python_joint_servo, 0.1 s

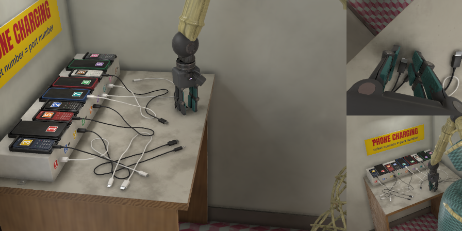R joints 137 22 -6 119 -39 -20 -89, 607 -393 19, 0 0 -100, 96 28 0, 30. Torso joints 637. Base. Camera 825 929 802, -11 -85 -52, -99 15 -4
arm.servo_j([2.400, 0.388, -0.107, 2.070, -0.674, -0.341, -1.556])
arm.gripper.move(0.030)
torso.move(0.637)
base.move(0.000, 0.000, 0.000)

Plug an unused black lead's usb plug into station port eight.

arm.servo_j([2.402, 0.408, -0.114, 2.057, -0.681, -0.354, -1.570])
